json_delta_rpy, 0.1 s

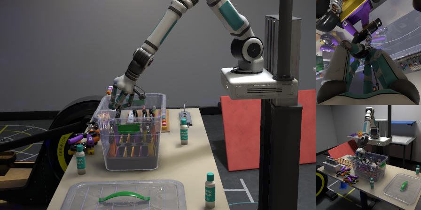R 667 158 202, 56 -7 -83, 83 7 56, 11, tips 0 -27 146, 7 -7 148, 5 4 150, -6 4 150, -7 -7 148. Base. Camera 452 2100 718, 1 -97 -26, -100 0 -3

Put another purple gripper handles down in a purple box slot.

{"arm": {"position": {"x": 0.0, "y": -0.2, "z": -4.1}, "grip": 0.00}}
